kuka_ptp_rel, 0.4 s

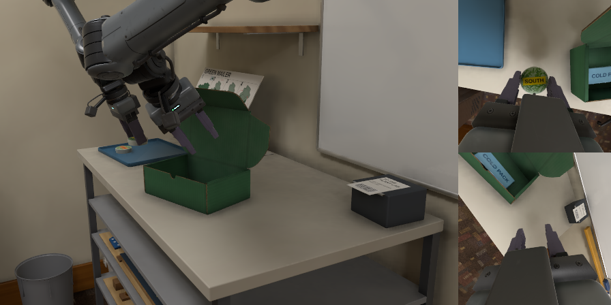R joints 6 60 -112 131 78 -35 -36, 175 -226 207, 64 11 -76, 73 -39 56, 44. L joints 43 58 -117 118 5 -56 94, 263 232 117, 37 -3 -93, -11 -99 -1, 56. Torso joints 706. Base. Camera -342 -995 422, 59 77 -25, 79 -61 -1

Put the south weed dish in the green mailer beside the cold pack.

R: PTP_REL {A1 -0.01, A2 0.07, A3 0.00, A4 0.23, A5 0.11, A6 0.00, A7 -0.21}
L: PTP_REL {A1 -7.09, A2 -11.97, A3 10.35, A4 -0.94, A5 -9.05, A6 -12.59, A7 7.03}
L: GRIP(53.6)
SET_torso({t1 -1.1})
